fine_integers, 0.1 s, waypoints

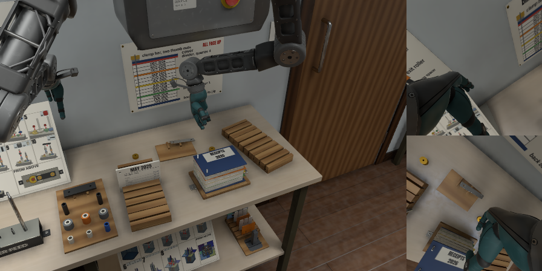R 183 -119 143, -85 -3 -53, 53 -15 -84, 32, tips 16 13 113, 16 76 108, 6 44 75, -10 40 66. L 284 348 295, 0 0 -100, -100 0 0, 96, tips 15 12 123, 21 -106 124, 4 -106 125, -13 -107 122. Base. Camera -777 295 915, 73 -31 -61, -39 -92 0
18283,-11858,14320,-17417,-15265,9966,3153,1619,1331,11281,1613,7614,10788,630,4353,7456,-989,3989,6615,28393,34752,29522,22211,-22212,6,9600,1507,1199,12309,2111,-10567,12423,398,-10621,12530,-1254,-10690,12154,0,0,0

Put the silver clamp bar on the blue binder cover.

20101,-11102,14399,-17902,-15939,8993,1984,1719,2431,10681,1713,7114,10788,621,4367,7535,-990,3989,6574,28416,34743,29531,22220,-22214,-9,9600,1504,1198,12309,2112,-10566,12424,398,-10619,12530,-1256,-10690,12154,17,15,-5
